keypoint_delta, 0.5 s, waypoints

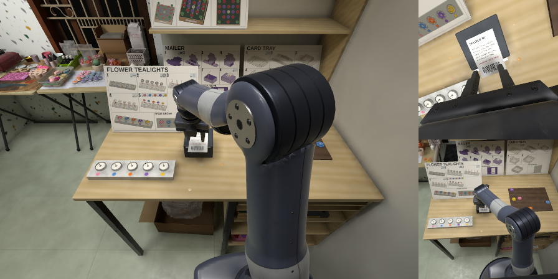R -50 499 507, 3 97 24, 99 0 -11, 44. Base. Head -6 45. Camera 632, 0 71 71, 100 0 0

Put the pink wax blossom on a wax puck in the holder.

R678530579508500507506500492 B500500500
